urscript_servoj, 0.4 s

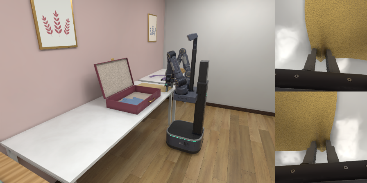R joints -13 21 -6 142 -52 23 56, 284 -181 795, 7 0 -100, 0 -100 0, 20. L joints -44 37 -7 132 -35 25 71, 288 37 796, 8 0 -100, 0 -100 0, 20. Torso joints 443. Base. Camera -423 2139 1501, 46 -83 -31, -88 -48 -2
servoj([-0.2256, 0.3729, -0.1057, 2.4865, -0.9082, 0.4048, 0.9817]) # right
rq_move(208) # right
servoj([-0.7653, 0.6403, -0.1254, 2.2981, -0.6195, 0.4328, 1.2342]) # left
rq_move(208) # left
set_torso([0.443])
set_base([0.000, 0.000, 0.0000])

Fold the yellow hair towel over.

servoj([-0.2539, 0.3925, -0.1098, 2.4849, -0.9204, 0.4000, 1.0212]) # right
rq_move(243) # right
servoj([-0.7711, 0.6584, -0.1167, 2.2820, -0.6083, 0.4420, 1.2389]) # left
rq_move(241) # left
